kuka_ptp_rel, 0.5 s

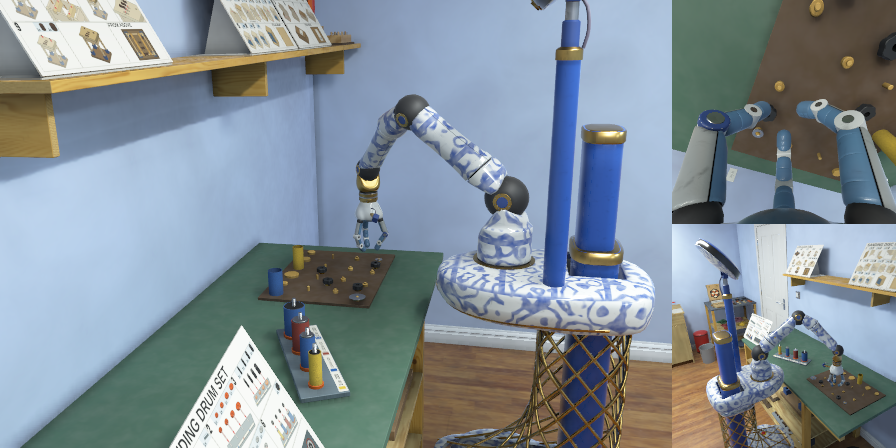R joints 11 46 -30 95 29 47 -50, 484 -262 103, 0 0 -100, 100 -7 0, 34, tips 0 -25 146, 22 12 147, -22 13 147. Torso joints 532. Base. Camera 43 1728 772, 26 -93 -28, -97 -26 -3

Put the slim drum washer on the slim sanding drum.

PTP_REL {A1 12.75, A2 10.43, A3 2.30, A4 -14.55, A5 0.71, A6 3.70, A7 -4.80}
GRIP(34.5)
